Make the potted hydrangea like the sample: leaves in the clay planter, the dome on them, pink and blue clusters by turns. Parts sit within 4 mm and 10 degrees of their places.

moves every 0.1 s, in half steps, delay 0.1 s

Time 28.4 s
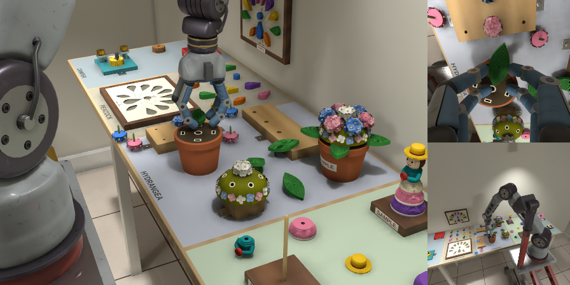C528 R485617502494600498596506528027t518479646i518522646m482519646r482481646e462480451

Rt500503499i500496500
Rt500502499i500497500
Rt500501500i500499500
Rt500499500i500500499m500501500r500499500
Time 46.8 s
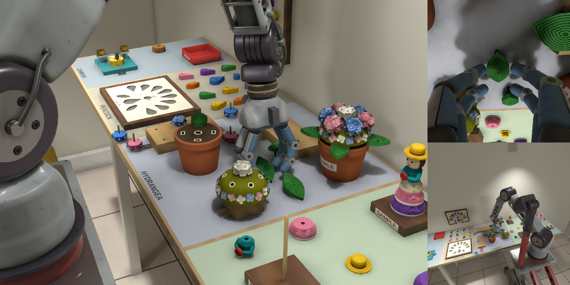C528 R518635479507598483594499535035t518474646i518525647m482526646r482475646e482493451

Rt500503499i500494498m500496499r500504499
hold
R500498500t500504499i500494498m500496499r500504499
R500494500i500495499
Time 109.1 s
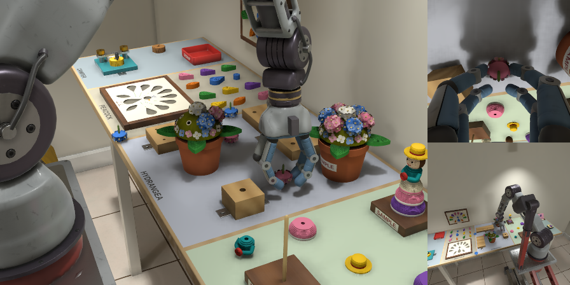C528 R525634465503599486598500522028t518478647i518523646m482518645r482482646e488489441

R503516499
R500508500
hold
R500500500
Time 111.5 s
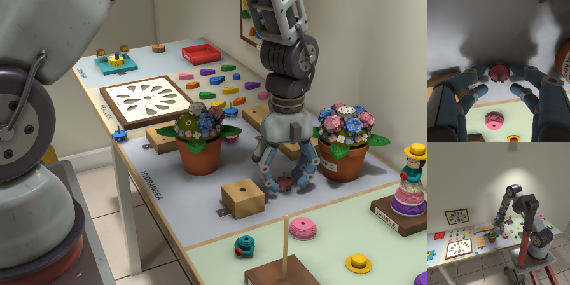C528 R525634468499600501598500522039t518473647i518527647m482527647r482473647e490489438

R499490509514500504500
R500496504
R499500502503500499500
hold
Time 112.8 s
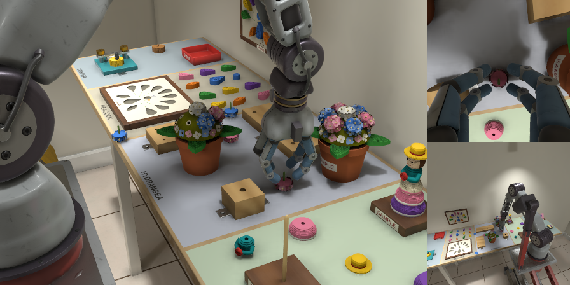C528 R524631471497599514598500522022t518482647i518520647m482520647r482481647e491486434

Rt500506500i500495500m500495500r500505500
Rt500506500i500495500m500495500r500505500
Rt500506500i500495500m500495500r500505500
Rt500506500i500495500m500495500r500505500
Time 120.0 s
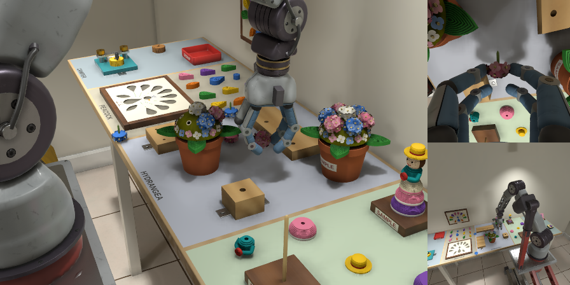C528 R515616475492600501598508516029t518477647i518522647m482519646r482481645e479477435

R439420505479558520500m500498500r500502500
R430430507477558519500
R419448507473558517500
R406468508472556516500
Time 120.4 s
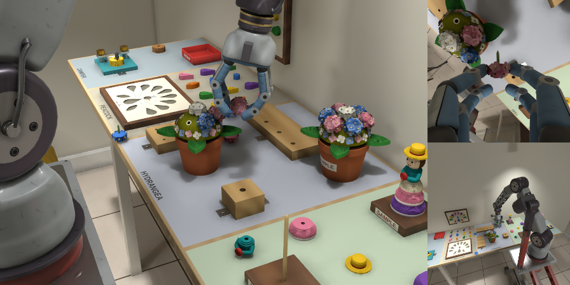C528 R501598476478597493594520472028t518478647i518522647m482518646r482482646e470470431

R404494507474550512500t500503499i500496499m500501500r500499500
R407516507478542510500m500502500r500498500
R424528505481530507500t500502499i500497499m500503500
R451526503488518504500
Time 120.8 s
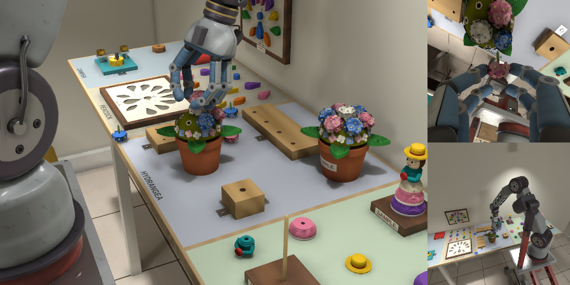C528 R480595477465593486574518436029t518478647i518522647m482518646r482482646e463468434

R476516502495508504500t500504499i500494499m500499500r500501500
Ri500494498
R499502502
R500500500500500500500m500498500r500501500
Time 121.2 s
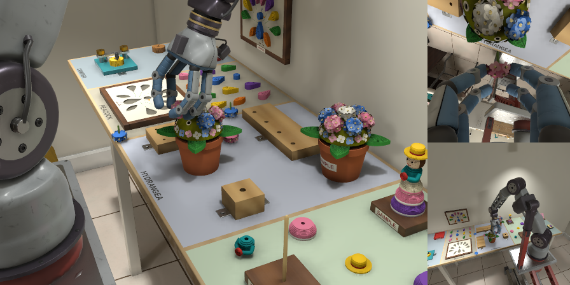C528 R473599478461591484568516429028t518478647i518522647m482519646r482482646e463470437

hold
hold
R502506504
R504512505497502501500
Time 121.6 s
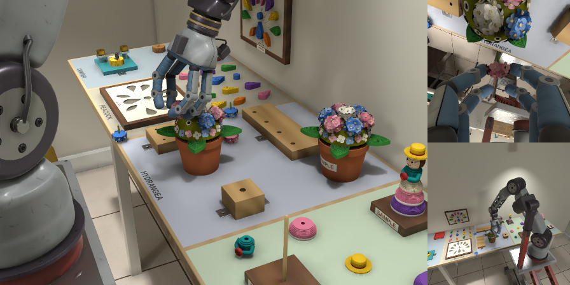C528 R473599478461591484568516429028t518478647i518522647m482517646r482482646e463470437

R506516509
R507518511
R508524514499502502500
R508528517499504502500
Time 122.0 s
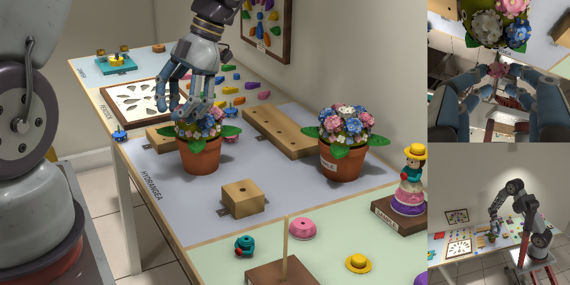C528 R474602479461590483568516428028t518478647i518522647m482517646r482482646e465473440

R507524516500508500500
R503516514501512498500
R500508507
hold
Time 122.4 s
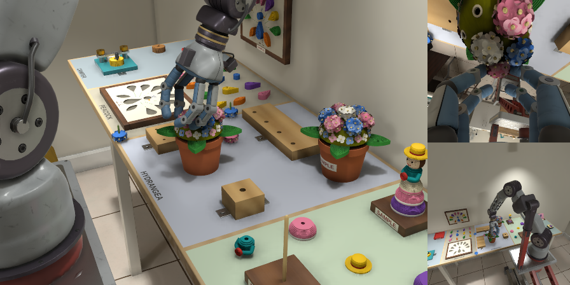C528 R475607483460590485563516424028t518478647i518522647m482517646r482482646e467477444

R500500500
hold
Ri500496499
Rt500501500i500499500
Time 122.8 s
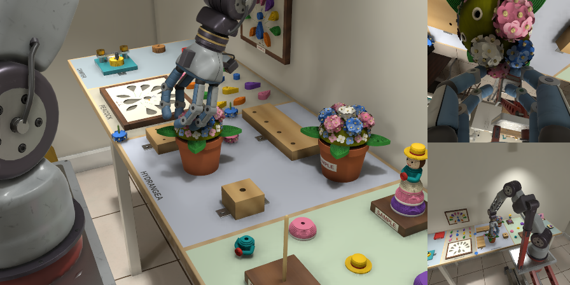C528 R475608483460590485563516424028t518478647i518522647m482517646r482482646e467477444

Rt500499500i500501500
Rm500501500r500499500
Rt500499500i500501500m500502500r500498500
Rt500499500i500501500
Rt500497500i500502500m500503500r500497500
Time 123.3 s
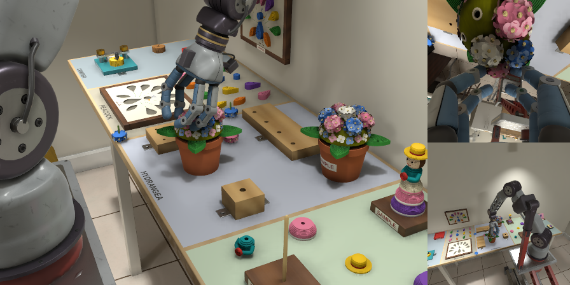C528 R475608483460590485563516424031t518476647i518523647m482518646r482482646e467477444

Ri500502500
Rt500499500m500505501r500495501
Rm500505501
Rr500496501
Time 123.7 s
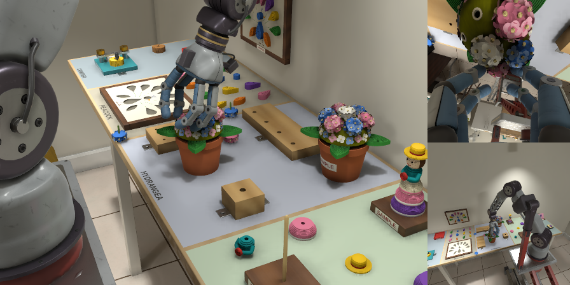C528 R475608483460590485563516424036t518474647i518525647m482521646r482479646e467477444

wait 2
Rm500501500
hold
R501492498
R502484497
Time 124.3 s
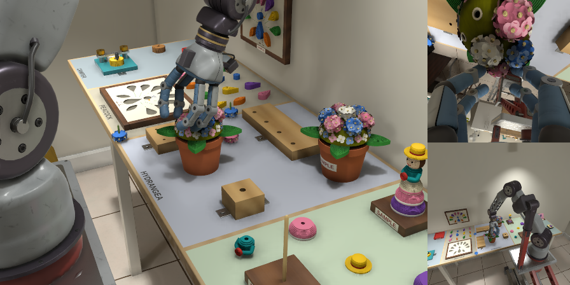C528 R475607483460590485563516424036t518474647i518526647m482525647r482475647e467477444

R501470494
R500462493
R501466494
R502480497
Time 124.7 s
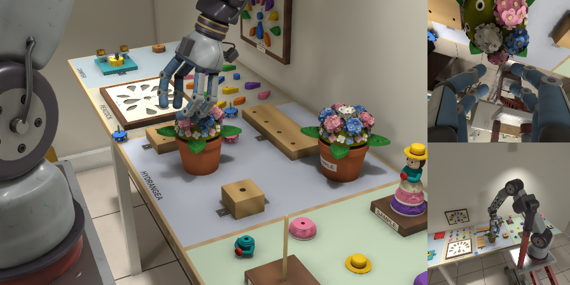C528 R475601482460590486563516424036t518474647i518526647m482525647r482475647e466473440

R501490498
hold
hold
R504496512502498501500t500499500i500501500m500502500r500498500
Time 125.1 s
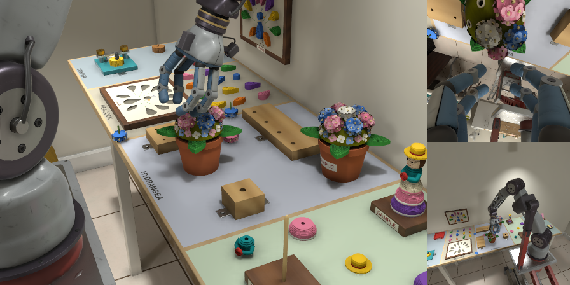C528 R476599481460590486563516424036t518474647i518526647m482525647r482475647e465472439

R511494528504492500500t500497500i500503500m500503500r500496500
R521492555514482499500m500503500
R529490579523474497500r500498500
R535492592528466496500
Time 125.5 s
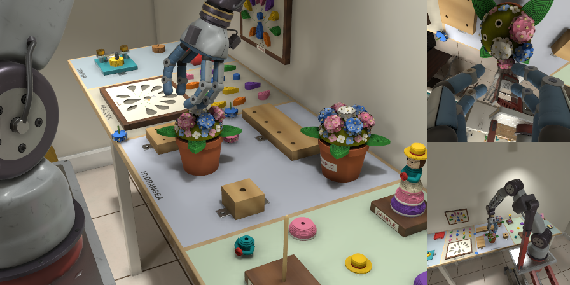C528 R479597490461591488570521431040t518472647i518528647m482528647r482472647e465474441

R537498597534458495500
R538504598537452492500
R538512596538450491500
R536524590540448489500
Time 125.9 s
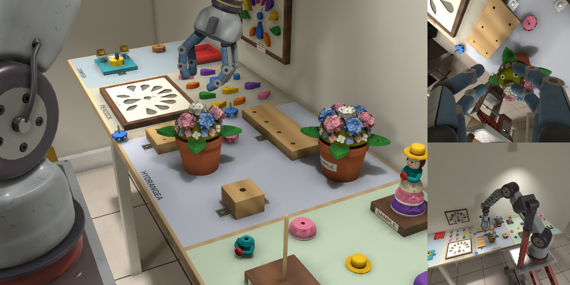C528 R487597511467595500588530464041t518471647i518529647m482528647r482472647e467480447

R535532589539448486500
R534540586536448482500
R532548583535448481500
R531558580533450480500
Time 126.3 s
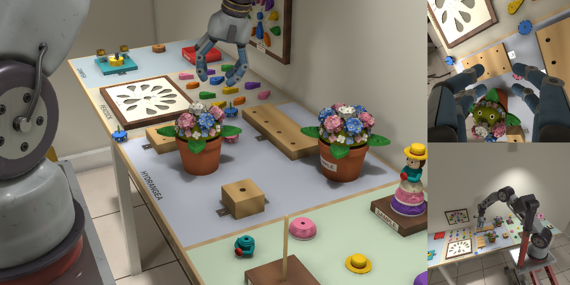C528 R495605531475596514597524509041t518471647i518529647m482528647r482472647e470489455

R530566577530454481500
R527572568527460483500
R523570558521468485500
R516554543514480488500
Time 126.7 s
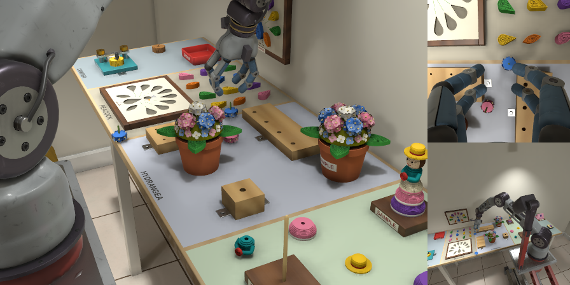C528 R501619547480595526590507544041t518471647i518529647m482528647r482472647e474503464

R510536525509490494500
R504516509504496498500
R501506503
hold
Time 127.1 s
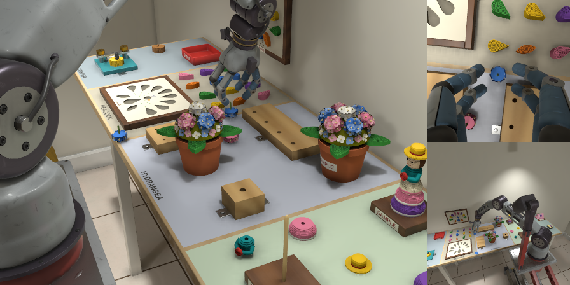C528 R503625552482594529586500551041t518471647i518529647m482528647r482472647e476511468

hold
R498504503
R495510509
R490520513
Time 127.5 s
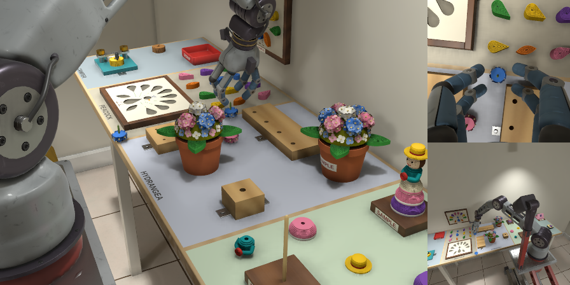C528 R503626553482594529586500551041t518471647i518529647m482528647r482472647e476511468

R489530514500502500500
R492536514
R496538510
R500530504
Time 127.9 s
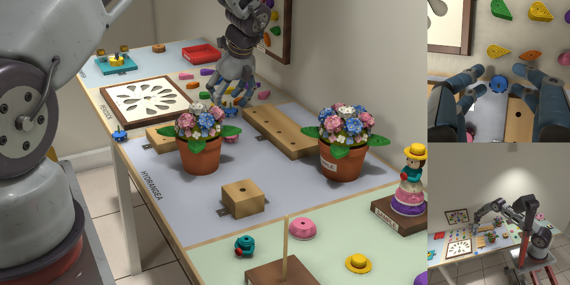C528 R501633556482594529587501550041t518471647i518529647m482528647r482472647e475516471

R499518502
R499508502
hold
hold
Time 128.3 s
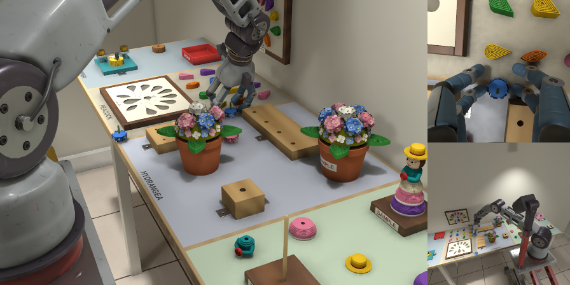C528 R501636556483594529587500550041t518471647i518529647m482528647r482472647e475520472

hold
Rt500504500i500496500m500497500r500504500
Rt500506500i500494500m500495500r500505500
Rr500505500
Rt500505500i500495500m500495500r500505500
Rt500503499i500496499m500496499r500504499
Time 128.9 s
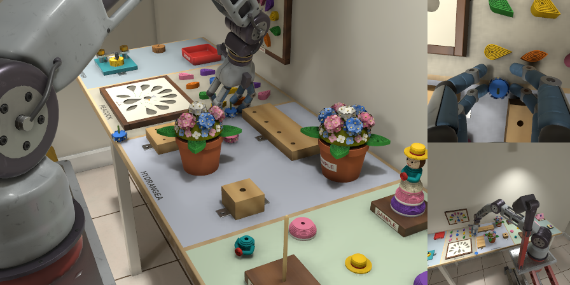C528 R501636556483594530587500550032t518476647i518524647m482525647r482476647e475520472

Rt500504499i500494499m500495499r500506499
R501496498t500501500i500499500m500497500r500502500
R501490498r500502500
R501474494m500497500
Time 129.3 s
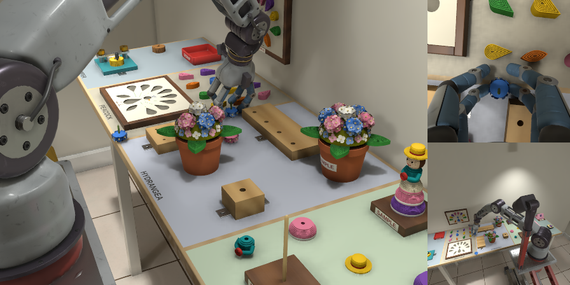C528 R501636556483594529587500550023t518480646i518519646m482523647r482478647e475519472

R501454487500502500500t500499500r500503499
R500432465500504500500i500501500m500496499
R499420441500506500500
R501418418500506500500r500504499
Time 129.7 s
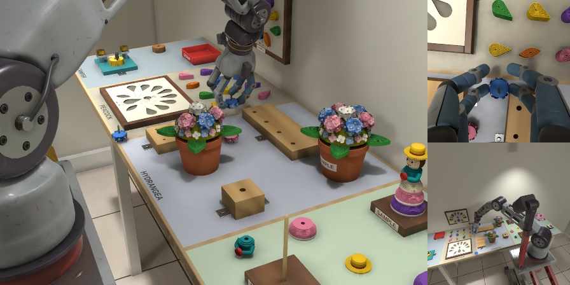C528 R501627552483594530587500549025t518479647i518520647m482523647r482477647e474510468

R503430406498508499500m500495499
R509442398498510499500
R513454391497510501500r500505499
R518466387499510502500m500495499
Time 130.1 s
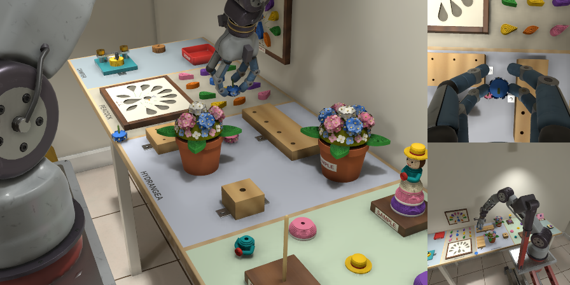C528 R502611533486594531590499543026t518479647i518521647m482522647r482477647e472489454

R521478384499510502500
R526490385498512499500
R529500384498512499500m500494499r500506499
R534514387499512502500
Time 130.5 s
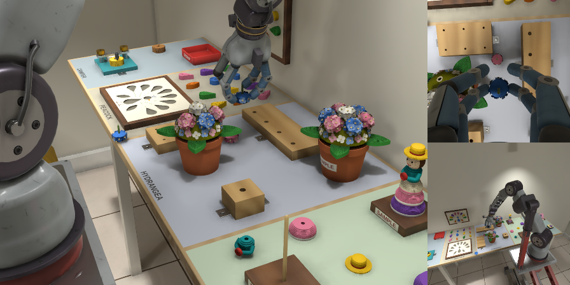C528 R507606508488594532593500536026t518479647i518521647m482522647r482477647e473477439

R538528392499510502500m500494498
R540546400498510499500r500507498
R542564411498510499500
R540574431500508500500m500494498
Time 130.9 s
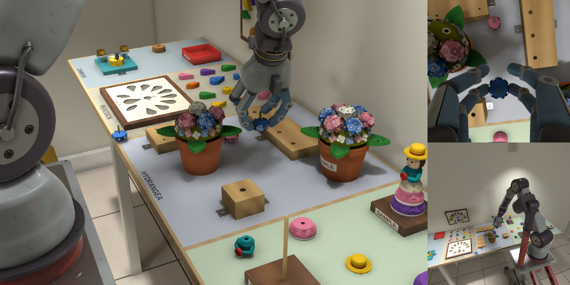C528 R515611484491594533596500528026t518479647i518521647m482522647r482478647e480474429

R534576455500506500500
R526566476m500493498r500507498
R520554491498504499500
R513540498r500508498
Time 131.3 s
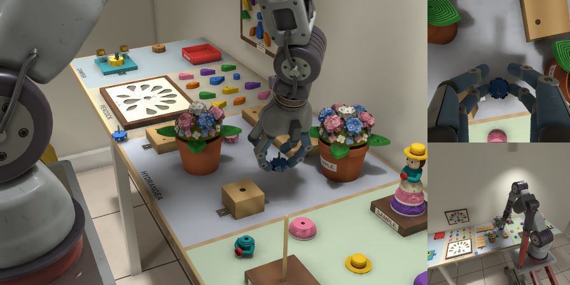C528 R522627473492594533597500523026t518479647i518521647m482522647r482478647e492484428

R509534501r500508497
R504526500
R502518501m500492498
R499510502
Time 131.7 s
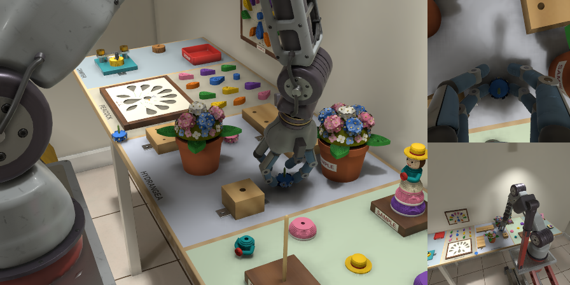C528 R524635473492594533598500522026t518479647i518521647m482522647r482478647e497490431

Rr500508498
hold
Rm500491497
hold
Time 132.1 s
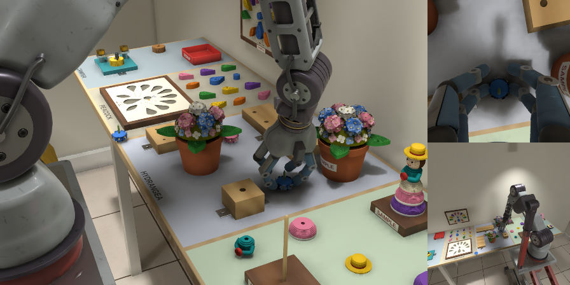C528 R524636473493594533598500522026t518479647i518521647m482522647r482478646e497491431

Rt500496500i500504500m500495498r500504498
Rt500494500i500506500m500499498r500502498
Rm500500498r500501498
Rm500500499r500500499
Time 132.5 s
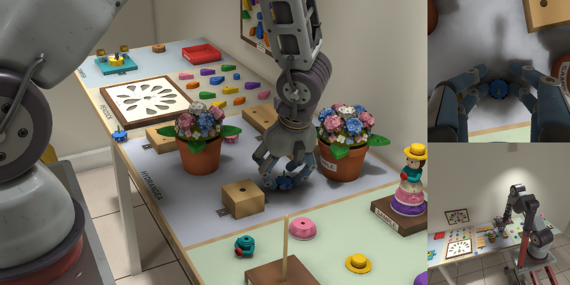C528 R524636473493594533598500522034t518475647i518525647m482523646r482477646e497490431

Rm500500499r500499499
Rm500501500r500499500
Rr500499500
Rm500502501r500498501
R501498498497500501500m500503501r500497501
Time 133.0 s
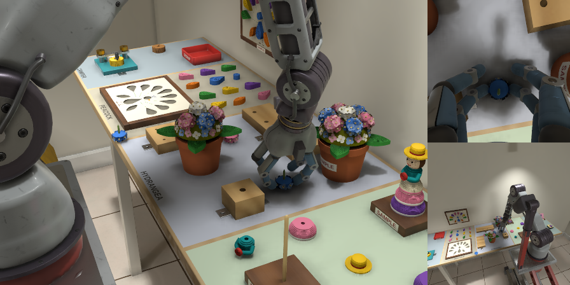C528 R524636473493594533598500522038t518473647i518527647m482524645r482476645e497490431

R499494497494500499500m500503501
R500488496486500496500r500498501
R500482493477500495500
R501480494475500494500
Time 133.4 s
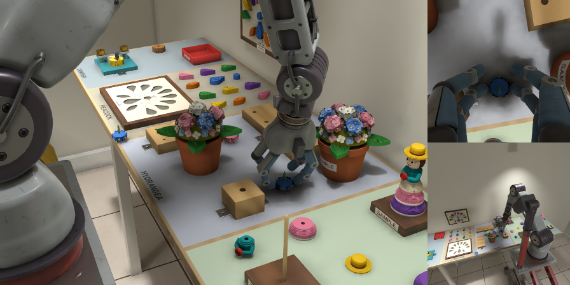C528 R524635472494596528598500522038t518473647i518527647m482527646r482473646e495489432

R503486495482500496500
R502492497488500497500
hold
R500498500
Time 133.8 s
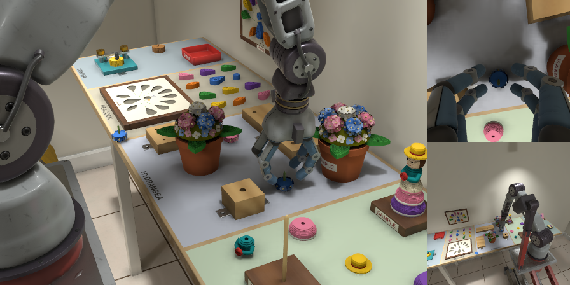C528 R525632471497599514598500522038t518473647i518527647m482527646r482473647e491487434

R500500500
hold
Rt500503500i500497500m500498500r500503500
Rt500505500i500495500m500496500r500505500
Ri500495500r500505500
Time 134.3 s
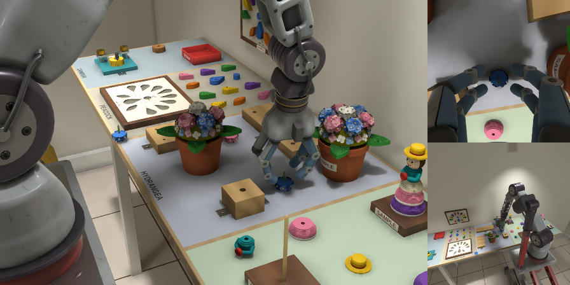C528 R525632471497599514598500522036t518474647i518526647m482526646r482474647e491486434

Rt500505500i500495500m500496500r500505500
Rt500505500i500495500m500496500r500505500
Rt500505500i500495500m500496500r500505500
Rt500505500i500495500m500496500r500505500
